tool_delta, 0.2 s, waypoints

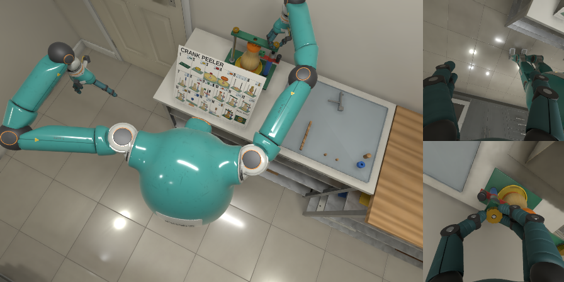R 299 873 737, 0 100 1, -99 0 -14, 20, tips 0 -20 145, 12 16 146, -12 18 146. L -476 854 484, 0 100 0, 99 0 -16, 126, tips 0 75 145, 12 -74 147, -12 -74 147. Base. Camera 1131, 0 95 30, 100 0 0

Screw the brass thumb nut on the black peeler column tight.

R498501500500500506485t500519492i500488496m500483494 L500500500 B500500500
